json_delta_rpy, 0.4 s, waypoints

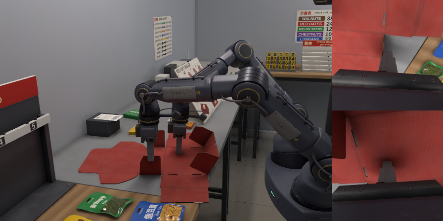R 519 -52 15, 5 0 -100, -2 100 0, 0. L 604 135 74, 0 0 -100, -2 100 0, 0. Base. Camera 476 1136 545, 7 -95 -29, -100 -7 -2

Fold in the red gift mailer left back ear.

{"right": {"position": {"x": 0.1, "y": -0.4, "z": -6.6}, "rotation": {"roll": 0.0, "pitch": 0.0, "yaw": 0.1}}, "left": {"position": {"x": 0.6, "y": -48.8, "z": -32.9}, "rotation": {"roll": -0.1, "pitch": -0.1, "yaw": 0.0}}, "base": {"forward": 0.1, "left": 0.1, "turn_left": 0.0}}
